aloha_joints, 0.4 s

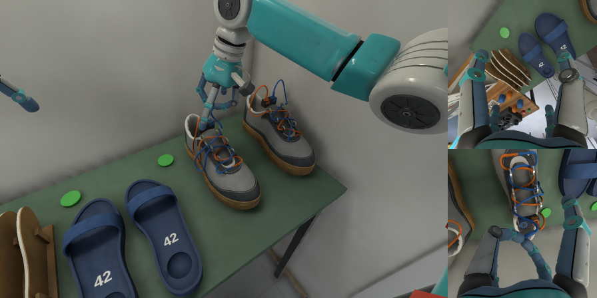R joints 26 23 -12 85 35 -93 -19, 503 -282 179, 17 17 -97, 78 58 24, 0, tips 0 -5 112, 79 0 120, 0 6 112, -80 0 120. L joints 74 30 -69 84 -101 89 -23, 479 88 312, 0 0 -100, 0 -100 0, 126, tips 0 73 123, 73 0 123, 0 -73 123, -73 0 123. Torso joints 665. Base. Head -36 44. Camera 142 -48 463, 58 -42 -70, -59 -81 0
[1.286, 0.524, -1.203, 1.473, -1.767, 1.557, -0.401, 1.00, 0.000, 0.073, 0.123, 0.073, 0.000, 0.123, 0.000, -0.073, 0.123, -0.073, 0.000, 0.123, 0.450, 0.407, -0.202, 1.484, 0.614, -1.618, -0.340, 0.00, 0.000, -0.005, 0.112, 0.079, 0.000, 0.120, 0.000, 0.006, 0.112, -0.080, 0.000, 0.120, 0.665, 0.000, 0.000, 0.000, -0.629, 0.775]

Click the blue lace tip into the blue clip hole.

[1.286, 0.525, -1.203, 1.473, -1.767, 1.557, -0.401, 1.00, 0.000, 0.073, 0.123, 0.073, 0.000, 0.123, 0.000, -0.073, 0.123, -0.073, 0.000, 0.123, 0.514, 0.446, -0.296, 1.423, 0.651, -1.601, -0.577, 0.00, 0.000, -0.001, 0.108, 0.079, 0.000, 0.120, 0.000, 0.000, 0.107, -0.080, 0.000, 0.120, 0.665, 0.000, 0.000, 0.000, -0.628, 0.776]
